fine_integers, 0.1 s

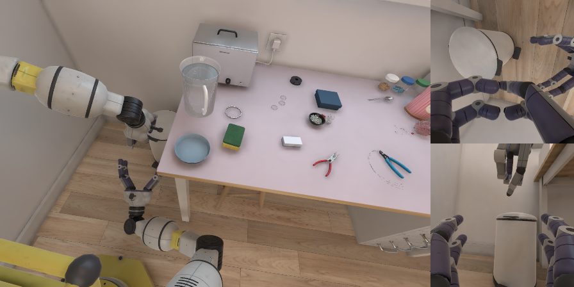R 735 37 305, 90 19 39, 18 -98 7, 202, tips 29 -114 235, 29 114 235, -29 114 235, -29 -114 235. L 836 30 459, 34 16 -92, -94 3 -35, 0, tips 0 0 235, 29 -18 173, -29 -18 173, -29 18 173. Camera 246 -409 1333, 59 5 -81, 20 -97 9
73480,3659,30459,-16643,-2322,-25198,20170,2948,-11439,23472,2948,11382,23471,-2948,11383,23471,-2948,-11391,23467,83556,3048,45947,-19614,19551,-1881,0,14,18,23485,2948,-1787,17314,-2948,-1777,17319,-2948,1792,17282

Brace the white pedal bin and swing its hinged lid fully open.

73555,3626,30373,-16874,-2279,-24998,20170,2948,-11437,23472,2948,11406,23464,-2948,11406,23464,-2948,-11409,23463,83563,3060,45939,-19620,19569,-1946,0,26,78,23421,2948,-1830,17363,-2948,-1789,17310,-2948,1803,17273
